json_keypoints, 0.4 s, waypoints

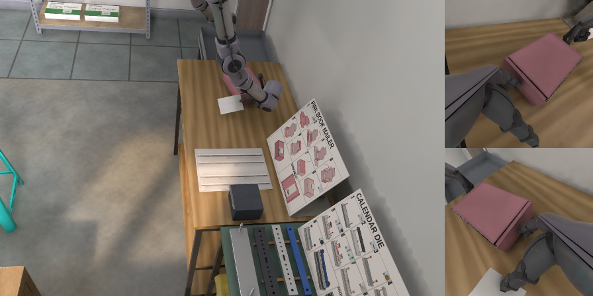R 338 -82 867, -59 41 -69, 80 42 -43, 96, tips 15 -8 124, 26 106 124, 5 106 125, -11 40 66, -27 38 59. L 330 219 868, -58 -44 -69, -81 38 44, 96, tips 15 12 123, 25 -98 126, 5 -106 125, -16 -107 122, -40 -101 104. Base. Camera -370 -1325 2039, 30 61 -73, 94 -30 14
{"right": {"points": [409.4, -130.7, 950.7, 292.0, -105.8, 892.7, 384.6, -57.4, 842.2], "thumb": [15.2, -7.7, 123.6], "index": [26.0, 106.3, 124.1], "middle": [5.0, 106.4, 125.3], "ring": [-11.3, 40.2, 65.9], "little": [-27.1, 37.8, 59.0]}, "left": {"points": [398.9, 271.6, 950.9, 282.5, 241.5, 893.3, 376.9, 197.3, 842.5], "thumb": [15.4, 11.9, 123.2], "index": [25.1, -97.8, 126.2], "middle": [5.0, -106.1, 125.3], "ring": [-16.1, -106.6, 121.8], "little": [-39.5, -101.1, 103.7]}, "base": [0.0, 0.0, 0.000]}

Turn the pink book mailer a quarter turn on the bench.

{"right": {"points": [410.9, -153.2, 954.8, 292.9, -129.5, 897.5, 384.6, -79.7, 846.8], "thumb": [16.2, -7.7, 123.6], "index": [26.2, 106.0, 124.4], "middle": [5.0, 105.9, 125.2], "ring": [-11.5, 39.7, 65.3], "little": [-27.4, 37.8, 59.1]}, "left": {"points": [396.5, 293.7, 954.2, 279.8, 264.1, 897.0, 373.8, 218.9, 846.2], "index": [26.1, -105.9, 124.5], "middle": [5.0, -106.5, 124.7], "ring": [-15.8, -106.2, 122.1], "little": [-40.0, -102.5, 103.3]}, "base": [0.1, 0.0, 0.000]}
